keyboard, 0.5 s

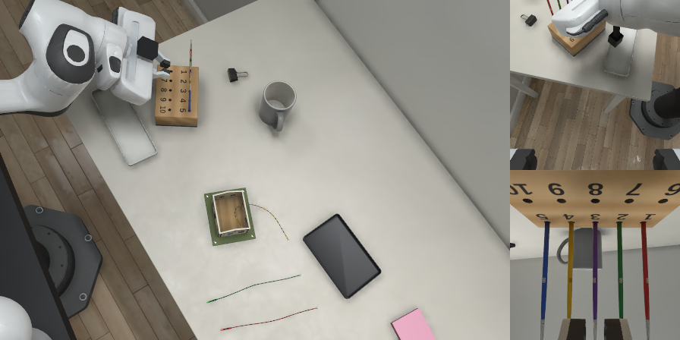R -71 878 550, 84 55 2, -2 0 100, 12. L -299 731 739, 47 74 -48, -70 -2 -71, 80. Camera 1026, 14 93 34, 99 -15 0

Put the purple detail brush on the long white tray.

R> d33 f5 w1 l1
